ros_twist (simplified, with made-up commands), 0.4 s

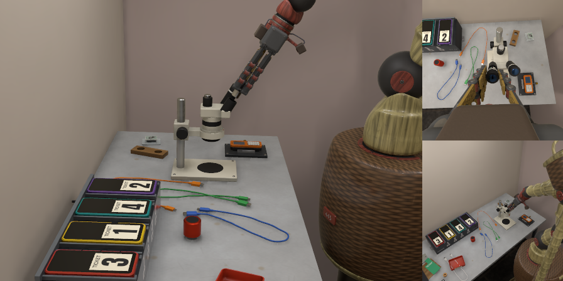R 375 -236 286, 47 -16 -87, -33 -95 0, 29. Camera 910 1081 651, -30 -89 -35, -95 31 3

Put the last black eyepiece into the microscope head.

twist: {linear: {x: 0.006, y: -0.003, z: -0.014}, angular: {x: 0.00, y: 0.00, z: 0.00}}
gripper: {position: 0.000}
